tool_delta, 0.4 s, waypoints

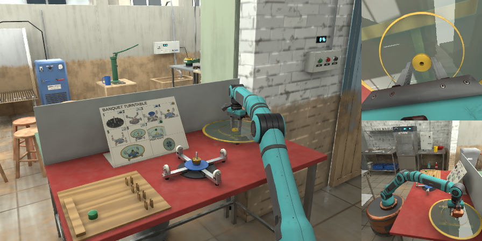R 315 579 1640, 0 100 0, -54 0 84, 48. Camera 626, -1 30 95, 100 3 0

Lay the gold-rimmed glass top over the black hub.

R499501463500500500483
